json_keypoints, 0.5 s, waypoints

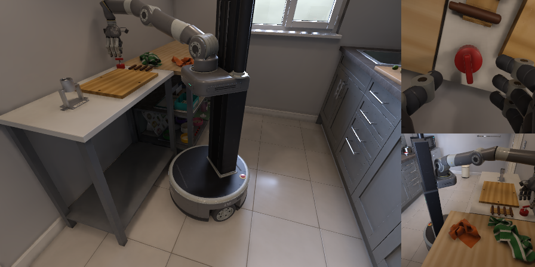R 451 -656 974, 0 0 -100, 42 91 0, 71, tips 0 -49 176, 30 46 178, 0 46 178, -30 46 178. Base. Camera 479 989 1315, -32 -76 -56, -93 38 1
{"arm": {"points": [451.3, -657.0, 1094.5, 432.2, -697.9, 974.3, 470.4, -615.1, 974.7], "thumb": [0.0, -48.8, 175.9], "index": [30.3, 46.3, 178.2], "middle": [0.0, 45.8, 178.1], "ring": [-30.3, 46.0, 178.1]}, "base": [0.0, 0.0, 0.000]}

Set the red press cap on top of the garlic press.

{"arm": {"points": [452.3, -657.0, 1051.5, 415.0, -682.0, 931.3, 489.8, -630.4, 931.7], "thumb": [0.0, -48.5, 176.2], "index": [30.3, 46.1, 178.4], "middle": [0.0, 46.2, 178.1], "ring": [-30.3, 46.0, 177.8]}, "base": [0.0, 0.0, -0.001]}
